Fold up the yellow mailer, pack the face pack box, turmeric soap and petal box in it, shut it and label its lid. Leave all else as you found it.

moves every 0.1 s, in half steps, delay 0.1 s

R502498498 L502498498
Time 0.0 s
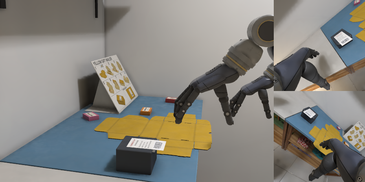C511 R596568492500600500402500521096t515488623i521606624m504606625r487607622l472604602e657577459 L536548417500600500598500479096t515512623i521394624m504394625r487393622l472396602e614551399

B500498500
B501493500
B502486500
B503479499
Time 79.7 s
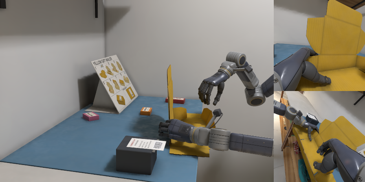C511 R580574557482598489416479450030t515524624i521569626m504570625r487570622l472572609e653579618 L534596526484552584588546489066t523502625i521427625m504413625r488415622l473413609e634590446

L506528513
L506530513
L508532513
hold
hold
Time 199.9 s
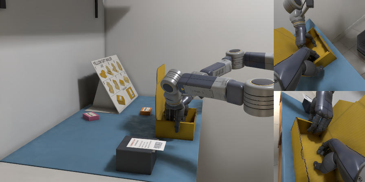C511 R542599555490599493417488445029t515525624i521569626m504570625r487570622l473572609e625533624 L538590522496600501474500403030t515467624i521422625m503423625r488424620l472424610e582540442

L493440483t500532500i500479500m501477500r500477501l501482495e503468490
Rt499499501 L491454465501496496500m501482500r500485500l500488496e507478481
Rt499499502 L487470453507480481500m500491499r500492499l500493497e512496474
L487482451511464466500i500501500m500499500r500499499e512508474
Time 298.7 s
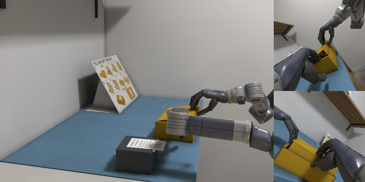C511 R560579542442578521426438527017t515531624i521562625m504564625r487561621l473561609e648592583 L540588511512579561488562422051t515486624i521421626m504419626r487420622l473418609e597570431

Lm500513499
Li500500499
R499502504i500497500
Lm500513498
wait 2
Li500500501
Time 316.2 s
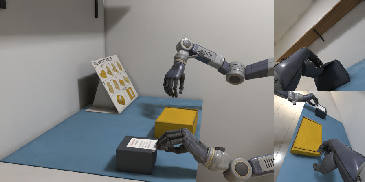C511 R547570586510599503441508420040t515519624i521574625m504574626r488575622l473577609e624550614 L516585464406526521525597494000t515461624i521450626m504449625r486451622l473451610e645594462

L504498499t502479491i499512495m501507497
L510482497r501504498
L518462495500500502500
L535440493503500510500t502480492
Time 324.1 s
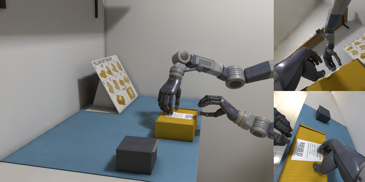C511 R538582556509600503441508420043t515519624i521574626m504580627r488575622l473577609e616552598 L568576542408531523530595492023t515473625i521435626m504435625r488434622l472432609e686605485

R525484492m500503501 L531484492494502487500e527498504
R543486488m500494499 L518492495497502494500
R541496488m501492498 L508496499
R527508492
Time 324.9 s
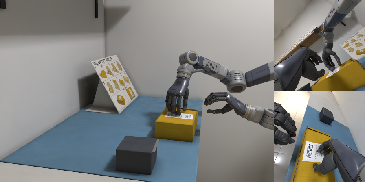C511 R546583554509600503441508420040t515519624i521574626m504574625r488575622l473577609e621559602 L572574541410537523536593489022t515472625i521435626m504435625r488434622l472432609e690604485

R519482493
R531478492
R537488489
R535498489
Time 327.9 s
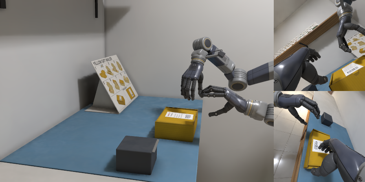C511 R566564569509600503441508420070t515504624i521589625m504590625r487590622l472592608e629558616 L564565516416544532541590485069t515495625i521411626m504411625r488411622l473409608e685603492

R531468548
R518484524 L502498498
R507494505
hold
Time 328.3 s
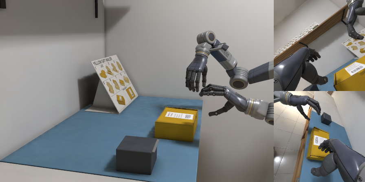C511 R570560576509600503441508420070t515504624i521589625m504590625r487590622l472592608e631557620 L564564515416544533541590484069t515495625i521411626m504411625r488411622l473408608e684603492

hold
hold
hold
hold
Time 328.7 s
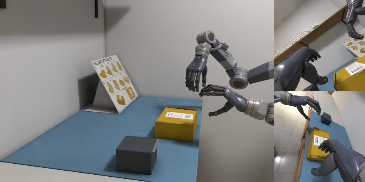C511 R570560576509600504441508420070t515504624i521589625m504590625r487590622l472592608e631557620 L564564515416544533541590484069t515495625i521411626m504411625r488411622l473408608e684603492

hold
hold
hold
hold
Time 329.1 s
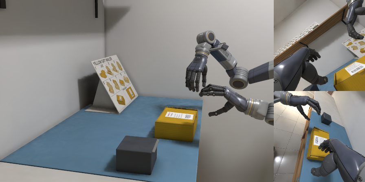C511 R570560576509599504441508420070t515504624i521589625m504590625r487590622l472592608e631557620 L564564515416544533541590484069t515495625i521411626m504411625r488411622l473408608e684603492

done
